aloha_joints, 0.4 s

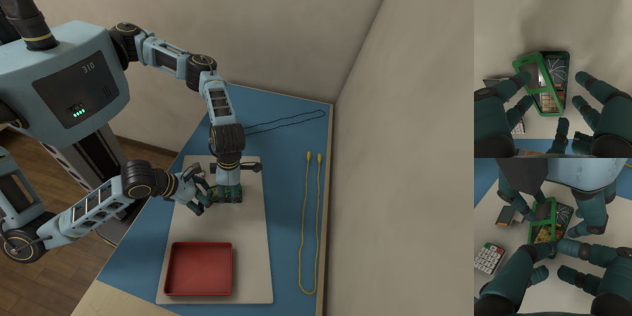R joints 27 23 -34 114 -140 76 -92, 513 -25 54, 45 53 -72, 76 -66 0, 0, tips 1 0 132, 19 12 105, -19 13 105, -19 -13 105. L joints 81 6 -82 59 -101 92 -12, 556 16 45, 0 0 -100, 44 -90 0, 54, tips 19 35 131, 19 -35 131, -19 -35 131, -19 35 131. Torso joints 632. Base. Camera 715 -296 614, -26 59 -77, 90 43 3
[1.420, 0.109, -1.423, 1.028, -1.768, 1.601, -0.212, 0.48, 0.019, 0.035, 0.131, 0.019, -0.035, 0.131, -0.019, -0.035, 0.131, -0.019, 0.035, 0.131, 0.472, 0.398, -0.591, 1.991, -2.436, 1.328, -1.609, 0.00, 0.001, 0.000, 0.132, 0.019, 0.012, 0.105, -0.019, 0.013, 0.105, -0.019, -0.013, 0.105, 0.632, 0.000, 0.000, 0.000]

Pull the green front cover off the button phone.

[1.375, 0.276, -1.389, 1.323, -1.802, 1.525, 0.077, 0.47, 0.019, 0.035, 0.131, 0.019, -0.034, 0.132, -0.019, -0.035, 0.131, -0.019, 0.034, 0.131, 0.560, 0.427, -0.537, 1.993, -2.392, 1.545, -1.540, 0.00, 0.001, 0.000, 0.132, 0.019, 0.012, 0.105, -0.019, 0.013, 0.106, -0.019, -0.013, 0.106, 0.631, 0.000, 0.000, 0.000]
